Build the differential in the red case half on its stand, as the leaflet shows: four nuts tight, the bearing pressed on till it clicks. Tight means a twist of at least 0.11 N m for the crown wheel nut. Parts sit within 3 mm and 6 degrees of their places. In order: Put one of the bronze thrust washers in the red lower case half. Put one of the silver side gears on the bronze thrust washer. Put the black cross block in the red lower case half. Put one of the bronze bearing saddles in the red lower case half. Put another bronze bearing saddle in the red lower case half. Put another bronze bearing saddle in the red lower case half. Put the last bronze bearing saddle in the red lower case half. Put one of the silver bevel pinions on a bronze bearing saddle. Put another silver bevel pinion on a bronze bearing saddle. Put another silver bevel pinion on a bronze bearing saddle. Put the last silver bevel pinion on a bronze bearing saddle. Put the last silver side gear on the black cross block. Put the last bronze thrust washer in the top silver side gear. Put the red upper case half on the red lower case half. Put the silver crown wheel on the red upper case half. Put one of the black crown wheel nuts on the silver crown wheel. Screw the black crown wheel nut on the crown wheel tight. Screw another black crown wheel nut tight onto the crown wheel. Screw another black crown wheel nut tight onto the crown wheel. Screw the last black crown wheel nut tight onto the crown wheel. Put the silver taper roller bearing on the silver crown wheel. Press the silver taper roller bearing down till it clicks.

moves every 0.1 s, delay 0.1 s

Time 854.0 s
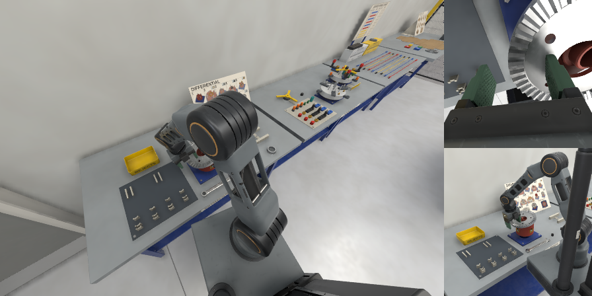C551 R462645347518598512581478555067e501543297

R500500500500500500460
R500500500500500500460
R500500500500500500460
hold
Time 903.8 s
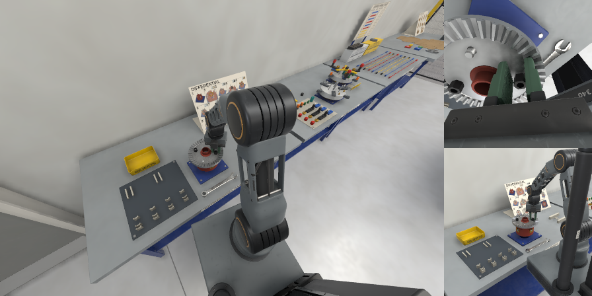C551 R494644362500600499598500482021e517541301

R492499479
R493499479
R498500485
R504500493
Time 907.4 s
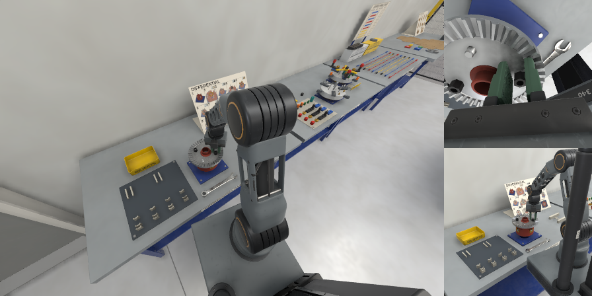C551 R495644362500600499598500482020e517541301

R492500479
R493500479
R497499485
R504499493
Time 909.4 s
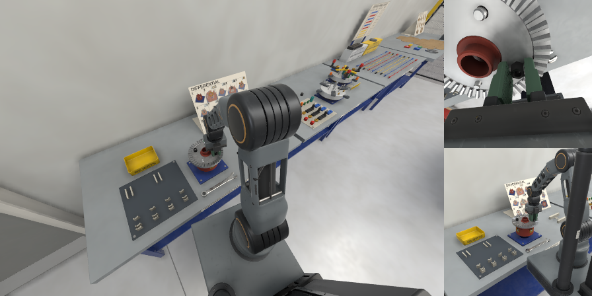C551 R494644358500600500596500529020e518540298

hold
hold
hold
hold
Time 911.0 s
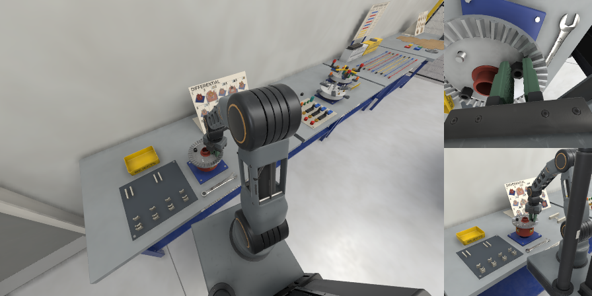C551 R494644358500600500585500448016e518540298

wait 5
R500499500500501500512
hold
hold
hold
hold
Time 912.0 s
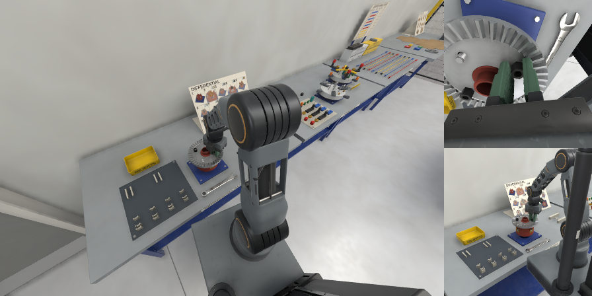C551 R494644358500600500585500447019e518540298

hold
R500498500
R500494500
R500489501
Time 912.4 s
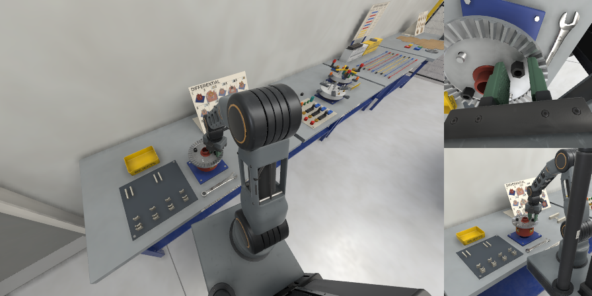C551 R494644358500600500584500446029e518539298

R499485503
R494487511500499500500
R488493522500498500500
R481499534500496500500
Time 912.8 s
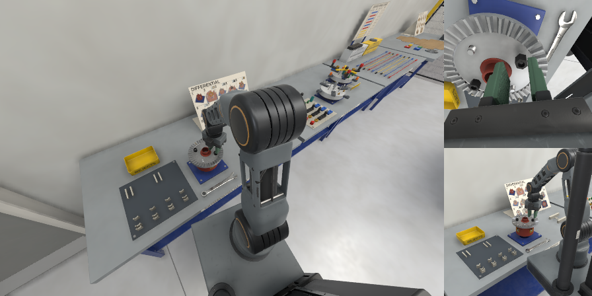C551 R492638360500600500584500446029e518539297

R476501543500495500500
R473502549500495500500
R472506551500494500500
R473515550500494500500
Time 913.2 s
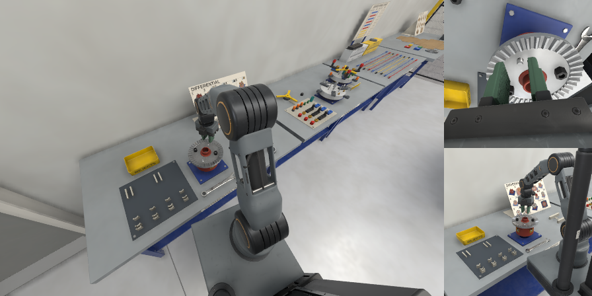C551 R484638375500600500587500451029e512547311

R474525548501495500500
R477534542501495501500
R482540532501496501500
R489540520501498500500
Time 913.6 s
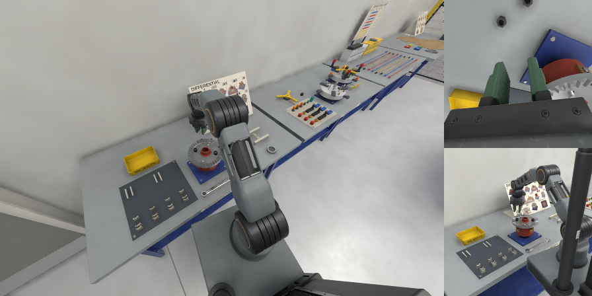C551 R472646397500600499591499459029e503564329

R495533509
R498523503
R500513501
R500506500
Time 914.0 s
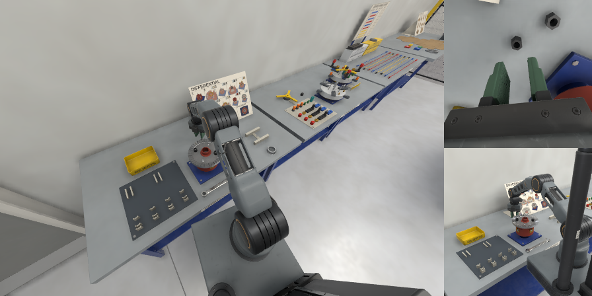C551 R468661405500600500592499462029e499576335

hold
hold
hold
hold
R502502503
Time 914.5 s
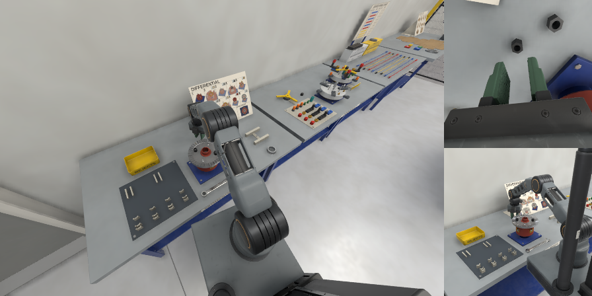C551 R468664405500600500592500462029e499577336

R504505506500501500500
R504512506
R502518504
R501521502
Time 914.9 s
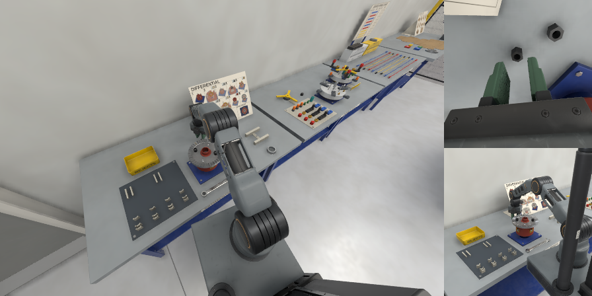C551 R469668407500600500592500461029e499579337

R501520501
R500514500
R500507500
R500502500
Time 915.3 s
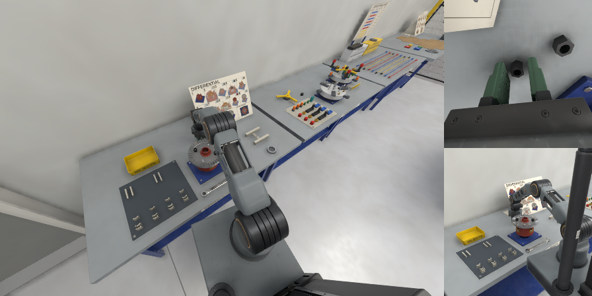C551 R469675407500600500592500461029e499584339

hold
hold
hold
R500500500500500500472
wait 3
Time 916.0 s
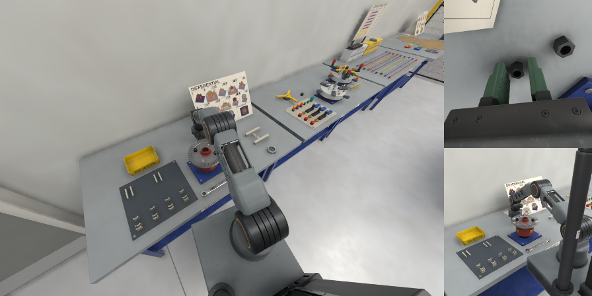C551 R469675407500600500592500461027e499584340

hold
hold
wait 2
R500499500
R500497500
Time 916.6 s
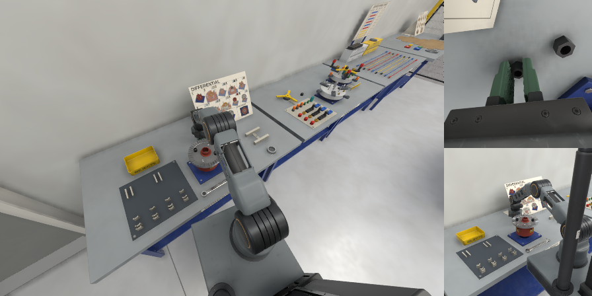C551 R469675407500600500592500461016e499584340

R500491500
R500482500
R501472499
R502464496499499500500
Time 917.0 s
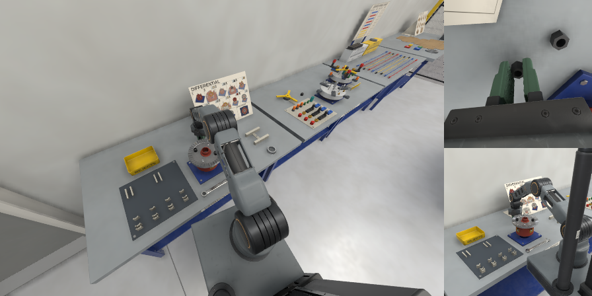C551 R469669407500600500592500461016e499582339

R505458489499496500500
R509457478500492500500
R513457467500488500500
R517458458500485500500
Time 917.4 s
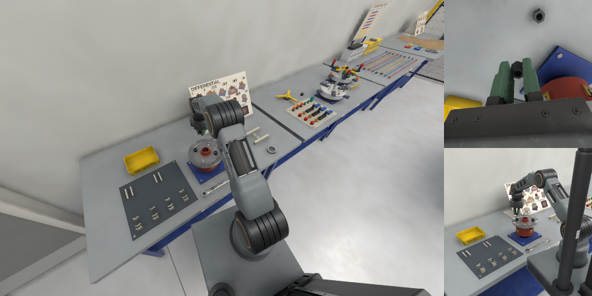C551 R472651400500600500595500469016e502568331

R519463453499483501500
R519472452499483500500
R516484460499486500500
R512495470499489500500
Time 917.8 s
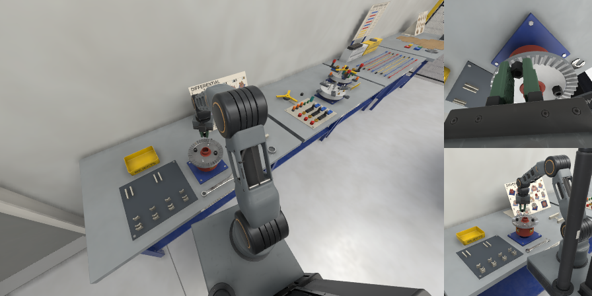C551 R480637380499600501600501493016e510549314

R508502481499493500500
R504505491
R501504498500499500500
R500502500
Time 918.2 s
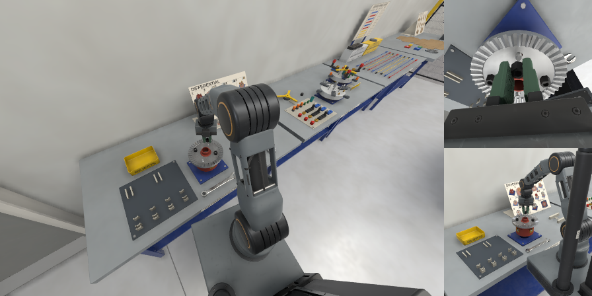C551 R483638373498600499600502502016e513544307

hold
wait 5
R500501500
hold
R500500500
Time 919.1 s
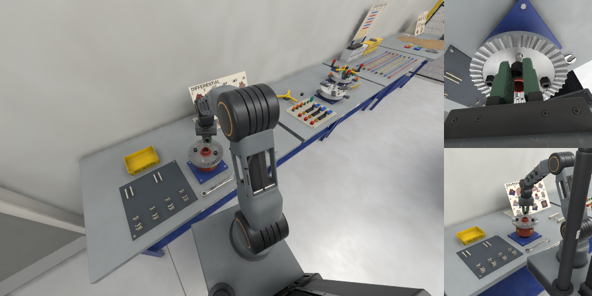C551 R483638373498600500600502502016e513544307

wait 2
R500501500500499499500
R500502500
R500505500501499500500
R501508499501499500500
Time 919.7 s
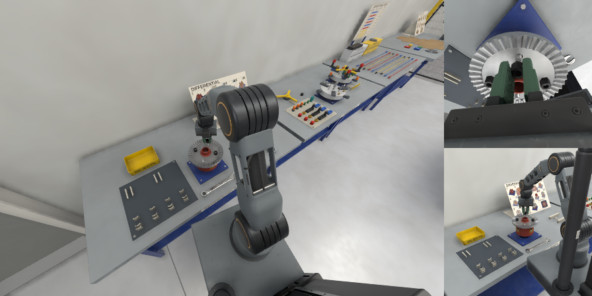C551 R483639373499600500600501503016e513544307

R501509499500499500500
R500508500
R500505501
R500502500500502500500
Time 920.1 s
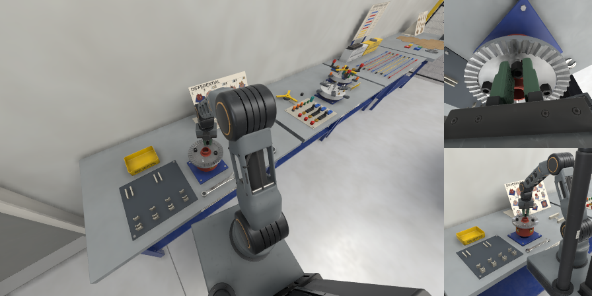C551 R483642373499600500600501504016e512545309

R500501500500510500500
R500501500500520500500
R500501500500534500500
R500501499500546500500
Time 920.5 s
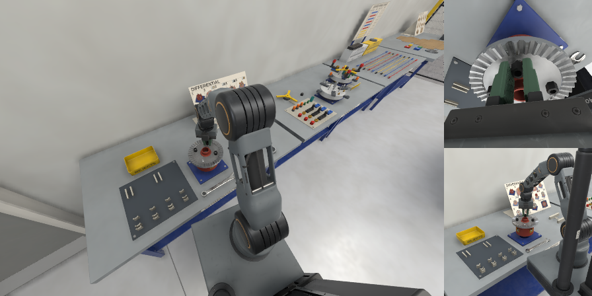C551 R483643373499600500598501481016e512545309

R500501499500552500500
R501501499500555501500
R501501500500556501500
R501501500500554501500
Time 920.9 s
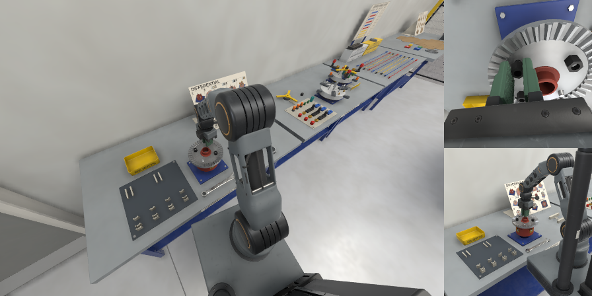C551 R483643373500600501555501416016e512545309

R500501500500548500500
R500501499500539500500
R500501499500526500500
R500501499500514500500
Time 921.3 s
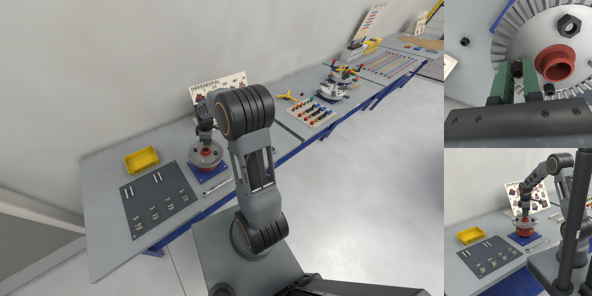C551 R483643373501600501491501400016e512545309

R501501499500506500500
hold
hold
R500500500500500500500
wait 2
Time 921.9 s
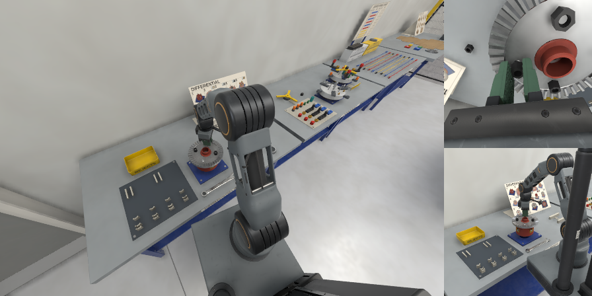C551 R483643373501600501482501402016e512546309

hold
R500500500500500500510
R500500500500500500504
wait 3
R497502503
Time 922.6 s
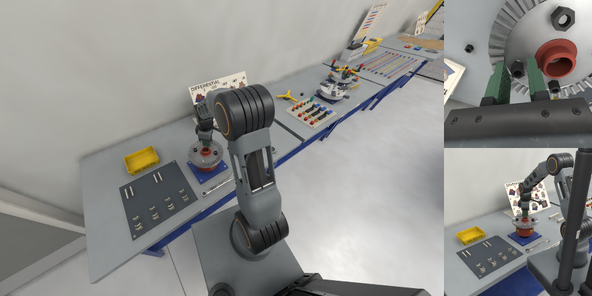C551 R483643373501600501482501402026e512546309

R493504506499499501500
R491503506
R490501505
R491500501
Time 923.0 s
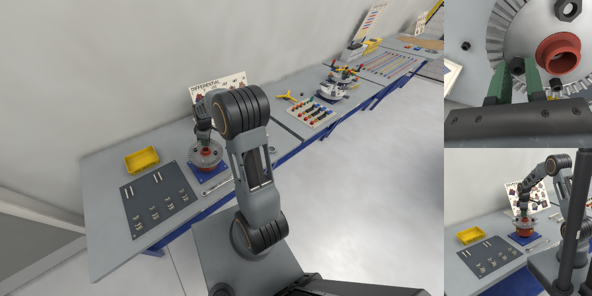C551 R481644374500600499483499401022e510547311

R495500496
R505500493
R515500493
R521500493
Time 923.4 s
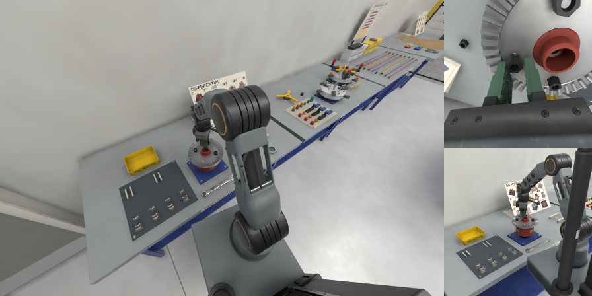C551 R481644373500600500483500401022e510546310

R522500493
R516499498
R508499504
R495500507
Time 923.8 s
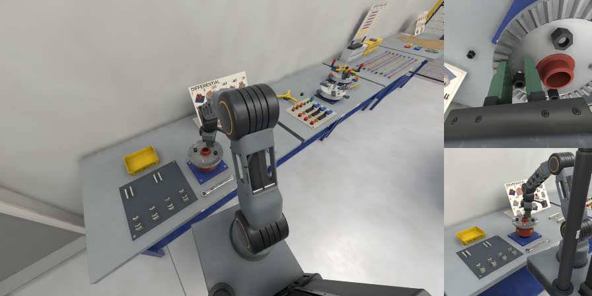C551 R487644372500600500483500401020e513545308

R485501507
R480500507
R479500507
R485500502
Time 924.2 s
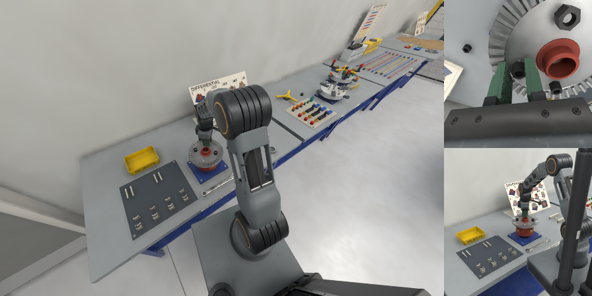C551 R482644374501600499483499401022e511547311

R492499496
R504499493
R515499494
R521500493
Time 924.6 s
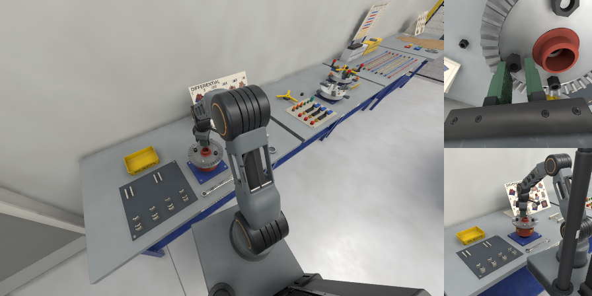C551 R480644373500600500483500401021e510546310

R522500493
R515500498
R508500504
R496500508
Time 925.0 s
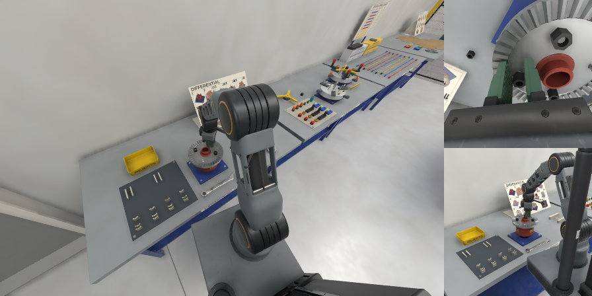C551 R488644372500600500483500401020e513545309

R485500506
R479500507
R478500508
R485499502
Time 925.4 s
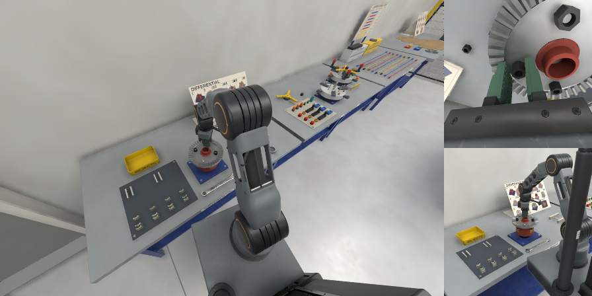C551 R482644374500600499483499401022e511547311

R493499495
R504500493
R515500493
R521500492
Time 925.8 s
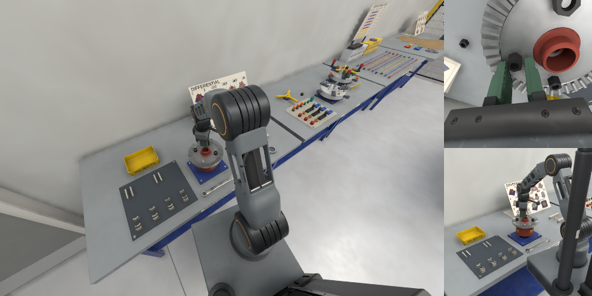C551 R480644373500600501483501401021e510546310

R521500493
R515500498
R508500504
R496500508
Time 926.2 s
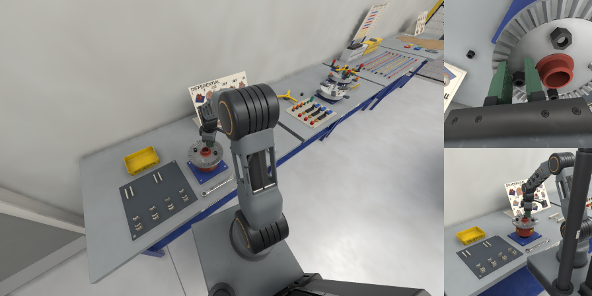C551 R488644372500600500483500401020e513545309

R485500506
R479500507
R478500508
R485500502
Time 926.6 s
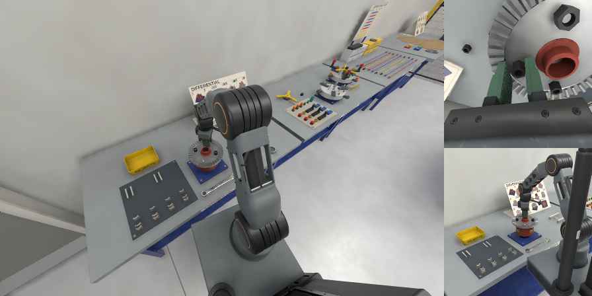C551 R482644374501600499483499401022e511547311

R493500496
R504499493
R515499493
R521500492
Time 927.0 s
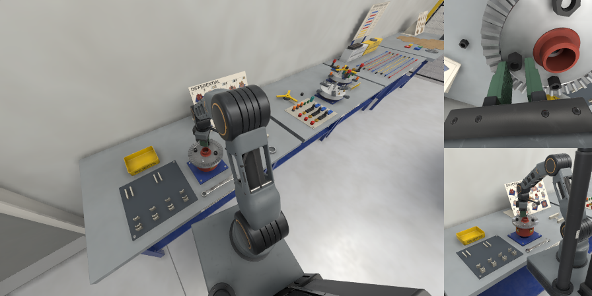C551 R481644373500600500483500401022e510546309

R522500493
R515500498
R507500504
R495500508
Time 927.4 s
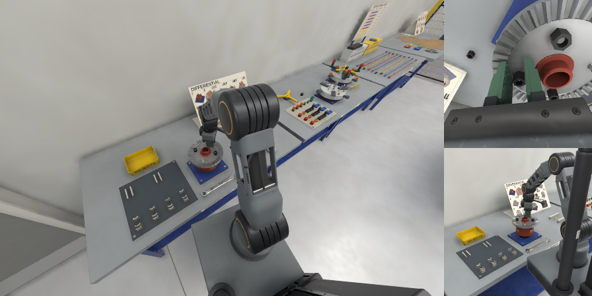C551 R488644372500600500483500401020e513545309

R485500506
R479500507
R478500507
R485500502
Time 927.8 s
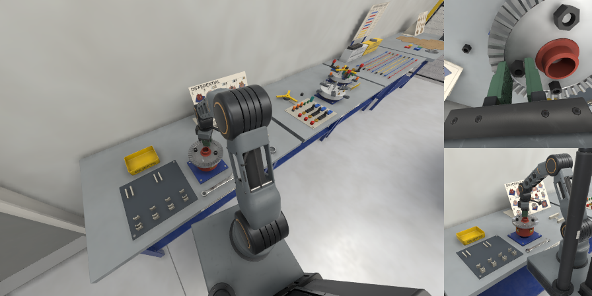C551 R482644374501600499483499401022e511547311

R493499496
R505500493
R515500494
R520500493
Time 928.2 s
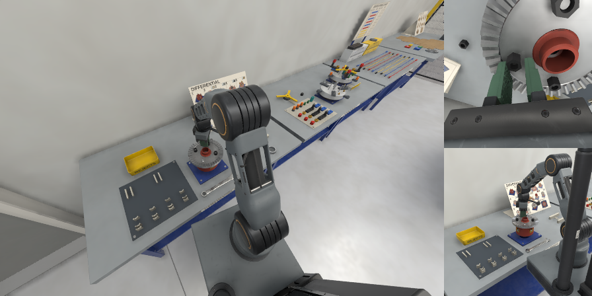C551 R481644373500600501483501401022e510546310

R521500493
R515499498
R508500504
R496500507
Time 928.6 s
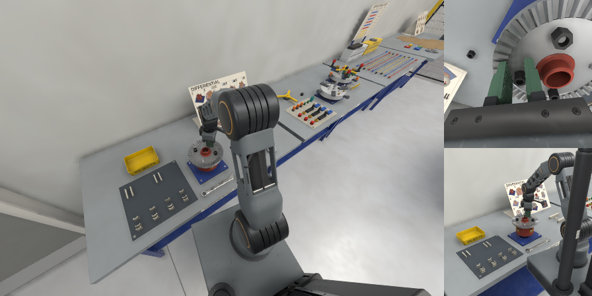C551 R487644372500600501483500401020e513545308

R485500507
R479500508
R479500507
R485499502
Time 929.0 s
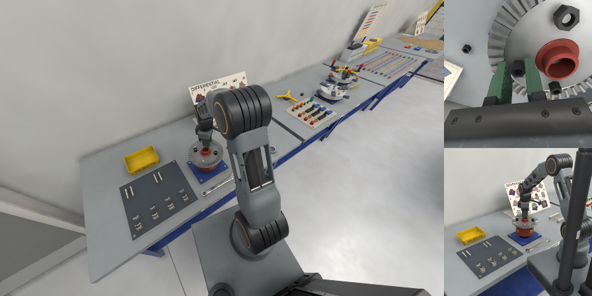C551 R483644374500600499483499401022e511547311

R492499496
R504499493
R514500493
R514500496
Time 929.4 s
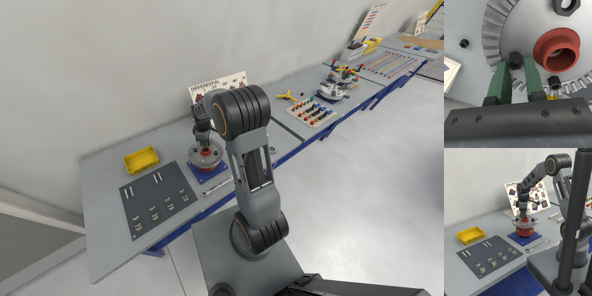C551 R481644373500600501483501401021e510546309

R507500500
R502500501
hold
hold
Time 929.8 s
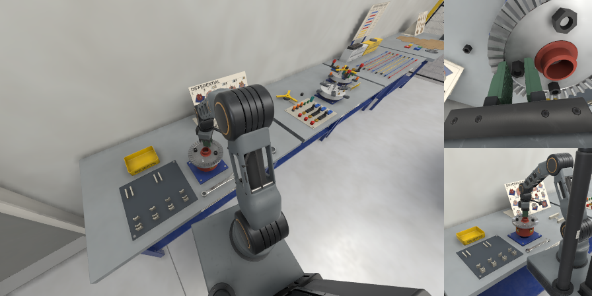C551 R483644373500600500483500401020e512546310

R496500503
R492500506
R490500506
R490500505
